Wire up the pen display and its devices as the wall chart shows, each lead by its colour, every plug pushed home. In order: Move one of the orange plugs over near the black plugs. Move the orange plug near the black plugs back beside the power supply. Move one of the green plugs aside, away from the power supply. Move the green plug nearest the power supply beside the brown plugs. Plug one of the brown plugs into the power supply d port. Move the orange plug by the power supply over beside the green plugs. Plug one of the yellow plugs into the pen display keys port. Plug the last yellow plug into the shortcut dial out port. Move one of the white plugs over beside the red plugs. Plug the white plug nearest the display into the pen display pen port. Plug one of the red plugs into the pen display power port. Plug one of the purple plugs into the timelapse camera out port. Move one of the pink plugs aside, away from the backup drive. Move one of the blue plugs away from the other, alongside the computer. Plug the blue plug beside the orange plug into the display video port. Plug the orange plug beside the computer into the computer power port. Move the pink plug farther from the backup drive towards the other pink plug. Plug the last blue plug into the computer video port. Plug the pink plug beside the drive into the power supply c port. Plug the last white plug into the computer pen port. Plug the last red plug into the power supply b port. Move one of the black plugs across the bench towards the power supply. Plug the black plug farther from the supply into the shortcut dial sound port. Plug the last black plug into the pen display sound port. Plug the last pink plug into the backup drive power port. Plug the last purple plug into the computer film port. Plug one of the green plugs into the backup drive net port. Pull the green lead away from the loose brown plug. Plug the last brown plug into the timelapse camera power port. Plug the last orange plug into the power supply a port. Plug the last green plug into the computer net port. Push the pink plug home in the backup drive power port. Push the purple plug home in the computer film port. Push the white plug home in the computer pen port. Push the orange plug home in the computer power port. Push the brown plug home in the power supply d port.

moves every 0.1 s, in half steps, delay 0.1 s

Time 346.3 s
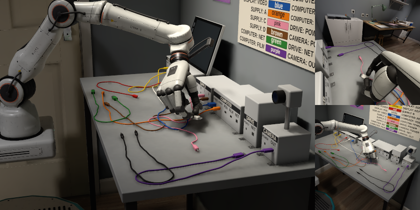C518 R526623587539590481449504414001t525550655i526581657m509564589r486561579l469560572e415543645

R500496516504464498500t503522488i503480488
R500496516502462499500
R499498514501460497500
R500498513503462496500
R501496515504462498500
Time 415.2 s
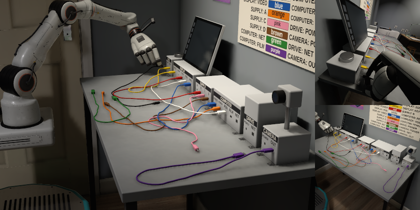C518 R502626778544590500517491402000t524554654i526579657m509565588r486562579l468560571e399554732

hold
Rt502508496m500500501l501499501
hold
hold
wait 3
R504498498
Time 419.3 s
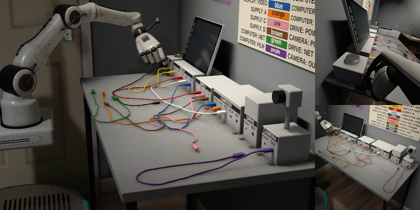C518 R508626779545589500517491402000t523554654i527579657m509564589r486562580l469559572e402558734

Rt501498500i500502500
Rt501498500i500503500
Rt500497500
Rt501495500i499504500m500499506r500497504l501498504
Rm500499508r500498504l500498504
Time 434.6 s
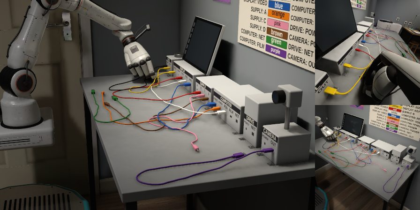C518 R498631741541591507515501401000t521553655i526578658m510564589r486562579l469560572e388536708

R555468446499508498500t505515493i503485491m500500499
R546474459499508498500
R540484476t504512494i502487492
R531492490t504511495i502489493
R524498498m500500501
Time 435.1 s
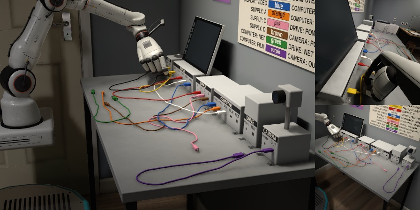C518 R511625733542591505510501401000t522553655i526578658m510564588r486562579l469560572e394538707

R517498502
R509496500499500498500
R502498499
hold
hold
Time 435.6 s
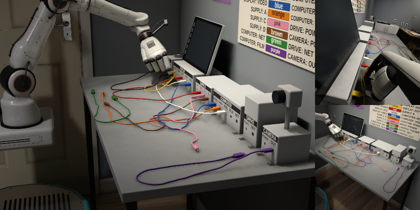C518 R513625733542591504510500401000t522553655i526578658m510564589r486562579l469560572e396540708

hold
hold
hold
hold
hold
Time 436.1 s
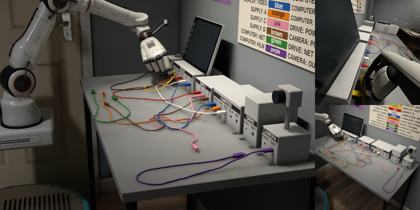C518 R513625733542590504510500401000t522553655i526578657m510564589r486562579l469560572e396540708

R501496497
R504496498
R504496498
R504496498
hold
hold
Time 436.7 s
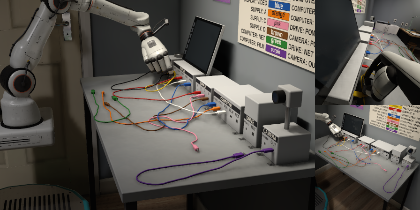C518 R514625733542591504510500401000t522553655i526577657m510564589r486562579l469560572e397540708

hold
hold
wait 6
R504500500
R512500501
hold
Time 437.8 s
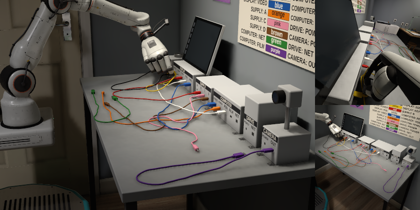C518 R515625733542591504510500401000t522553655i526577657m510564589r486562579l469560572e398541709

hold
Rt504513494i503487493r500499500
Rt504515493i503485492
R502498499t505518491i504482490
R507498501t504520489i503481488
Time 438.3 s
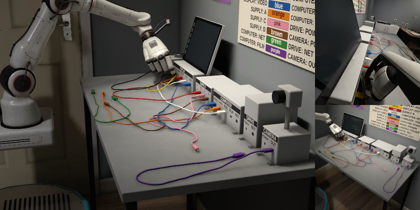C518 R516625733542590504510500400000t522553655i526577657m510564589r486561579l469560572e398541709

R511500503t506523488i505479486
hold
R505498502
Ri505478486
hold
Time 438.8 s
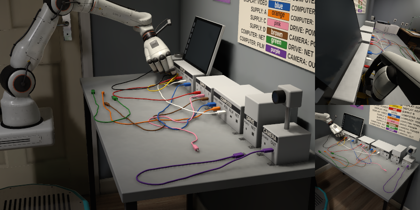C518 R517625734542590504510500400000t521554655i526578658m510564589r486561579l469560572e399542709

hold
R508498502
R511498503
hold
R508498502
hold
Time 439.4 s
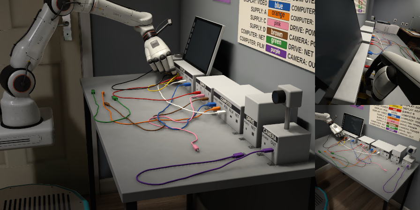C518 R518625734542590504509500400000t520554655i526578658m510564589r486561579l469560572e400542710

hold
R511498503
R514498504
R514498504
hold
hold
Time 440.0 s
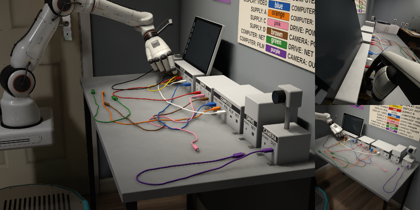C518 R519625734542591504509500400000t520554655i526578658m510564589r486561579l469560572e401543710

hold
R511498503
R516498505
hold
hold
hold
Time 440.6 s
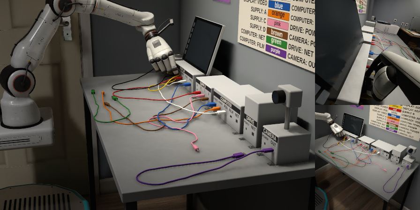C518 R520625734542591504509500400000t519554655i526579659m510564589r486561579l469560572e401543710

R503498501t508520489i505479486m500499501r500500501l501499501
R499498498t507509495i503490492m500497505r500498506l502497504
R497498499t505498499i500502497m499500509r500497511l501497509
Rt505493500i499507498m499499509r500498507l501498508
Rt504492501i498508499m499500509l500499505
Rt502493501m500500503r500500503l500500502
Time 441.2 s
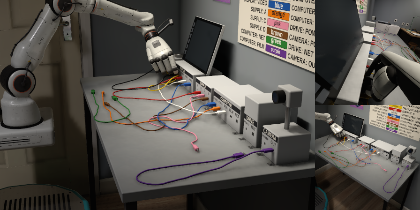C518 R520625735542590505510500401001t524551654i526582656m509562599r486558588l470556580e401543710

Rt502495501i500502500m500500503l500500503
Rm500500503r500500503
R486484496m500500503r500500503l501500502
R461458491m500500503
R443438483t500501500r500499502
